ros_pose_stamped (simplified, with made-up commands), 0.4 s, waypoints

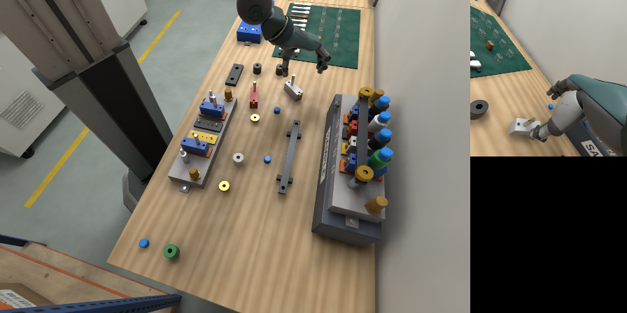R 439 395 89, 11 10 -99, 70 70 15, 79, tips 15 0 124, 21 94 126, 4 94 125. Base. Camera 679 -115 524, -37 34 -86, 73 68 -5
pose: {position: {x: 0.4394, y: 0.3950, z: 0.0892}, orientation: {x: 0.383, y: 0.920, z: 0.069, w: 0.031}}
gripper: {position: 0.0790}
thumb: {thumb_x: 0.0150, thumb_y: 0.0000, thumb_z: 0.1243}
index: {index_x: 0.0214, index_y: 0.0940, index_z: 0.1258}
middle: {middle_x: 0.0037, middle_y: 0.0939, middle_z: 0.1252}
base: {forward: 0.0000, left: 0.0000, turn_left: 0.000}

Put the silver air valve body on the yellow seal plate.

pose: {position: {x: 0.4389, y: 0.3960, z: 0.0683}, orientation: {x: 0.383, y: 0.921, z: 0.070, w: 0.030}}
gripper: {position: 0.0789}
thumb: {thumb_x: 0.0151, thumb_y: 0.0002, thumb_z: 0.1243}
index: {index_x: 0.0214, index_y: 0.0948, index_z: 0.1258}
middle: {middle_x: 0.0038, middle_y: 0.0947, middle_z: 0.1252}
